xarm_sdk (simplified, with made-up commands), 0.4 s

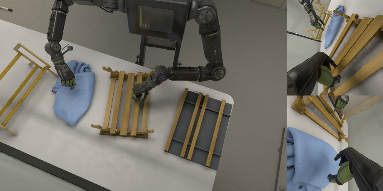R 354 -453 851, 39 -19 -90, 44 90 0, 34, tips 15 13 125, 15 80 125, 6 43 75, -10 40 67, -21 39 60. L 349 -35 824, 44 2 -90, -11 99 -3, 16, tips 15 -25 124, 15 -69 125, 6 -43 74, -10 -41 66, -22 -39 59. Base. Camera 889 120 2009, -43 -10 -90, -21 98 -1
right.set_servo_cartesian([354.2, -452.7, 850.8, -179.8, 25.5, 154.0])
right.set_gripper_position(297)
right.move_thumb(14.8, 13.3, 124.7)
right.move_index(15.3, 80.3, 125.4)
right.move_middle(6.1, 43.4, 74.5)
right.move_ring(-9.9, 40.1, 66.6)
right.move_little(-20.9, 39.2, 60.0)
left.set_servo_cartesian([348.6, -34.9, 824.3, -178.1, 26.1, -172.9])
left.set_gripper_position(140)
left.move_thumb(15.4, -25.2, 124.0)
left.move_index(15.2, -68.8, 125.2)
left.move_middle(6.2, -43.3, 73.7)
left.move_ring(-9.8, -40.6, 65.7)
left.move_little(-21.5, -39.0, 59.2)
base.move(0.0, 0.0, 0.0)

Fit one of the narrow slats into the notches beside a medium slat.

right.set_servo_cartesian([354.4, -451.9, 851.2, -179.8, 25.5, 154.0])
right.set_gripper_position(292)
right.move_thumb(14.9, 13.4, 124.7)
right.move_index(15.4, 80.5, 125.5)
right.move_middle(6.1, 43.4, 74.8)
right.move_ring(-10.0, 40.2, 65.8)
right.move_little(-21.0, 39.5, 59.3)
left.set_servo_cartesian([366.3, 53.5, 844.4, -178.3, 25.6, -179.6])
left.set_gripper_position(52)
left.move_thumb(15.4, -34.0, 122.1)
left.move_index(16.0, -59.0, 122.9)
left.move_middle(6.3, -43.7, 71.8)
left.move_ring(-9.8, -40.6, 63.7)
left.move_little(-20.6, -38.9, 57.3)
